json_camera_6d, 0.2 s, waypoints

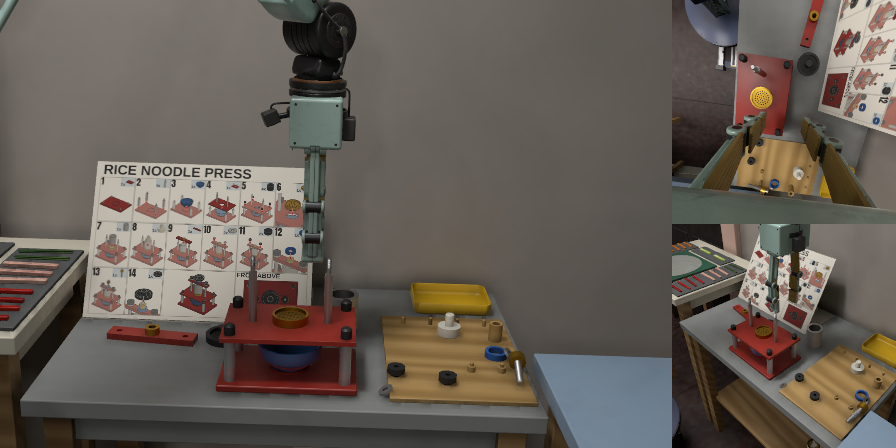R -37 26 1387, -4 96 29, 0 -29 96, 70. Camera 1406, 3 -95 -30
{"arm": {"position": [-0.037, 0.026, 1.387], "rotation": [-0.999, -0.035, -0.007, 0.003, -0.290, 0.957], "gripper": 0.070}}

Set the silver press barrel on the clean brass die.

{"arm": {"position": [-0.016, 0.026, 1.433], "rotation": [-0.999, -0.032, -0.005, 0.004, -0.298, 0.955], "gripper": 0.070}}
